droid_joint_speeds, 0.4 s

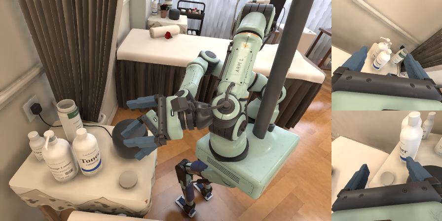R joints -37 78 64 94 51 -45 67, 75 475 165, 11 87 -48, 99 -13 -1, 94. L joints 97 -38 -16 145 -86 -64 -98, 26 504 320, 66 70 -29, 75 -56 35, 94. Torso joints 247. Camera -259 677 648, 54 -54 -65, -65 -75 9

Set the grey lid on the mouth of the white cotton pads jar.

[-0.43, 0.21, -0.12, -0.23, -0.07, -0.69, 0.57, 0.00, 0.00, 0.00, 0.00, 0.00, 0.00, 0.00, 0.00, 0.00, 0.000]
